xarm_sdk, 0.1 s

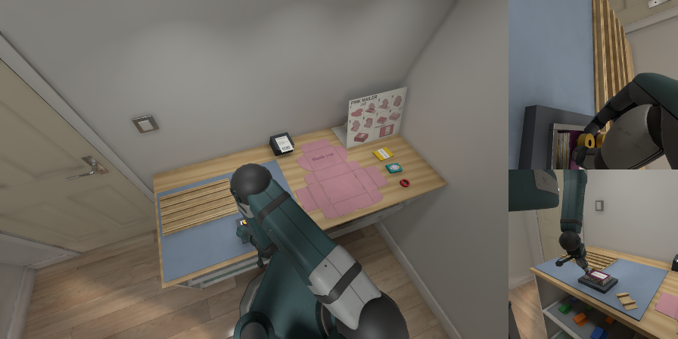R 227 347 73, 42 4 -91, -7 100 2, 5, tips 15 34 123, 16 63 124, 7 43 71. Base. Head 26 57. Camera 2 204 1024, 48 24 -84, 44 -90 0
arm.set_servo_cartesian([227.3, 346.8, 72.8, 178.9, 24.8, -176.4])
arm.set_gripper_position(40)
arm.move_thumb(15.3, 33.5, 123.2)
arm.move_index(16.0, 62.7, 124.3)
arm.move_middle(6.5, 43.4, 70.9)
base.move(0.0, 0.0, 0.0)
head.move(26.1, 57.3)

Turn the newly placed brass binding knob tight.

arm.set_servo_cartesian([228.9, 346.7, 73.0, 179.5, 7.3, -197.6])
arm.set_gripper_position(0)
arm.move_thumb(16.5, 40.0, 121.7)
arm.move_index(16.5, 56.4, 122.9)
arm.move_middle(6.5, 43.3, 67.9)
head.move(26.0, 57.3)
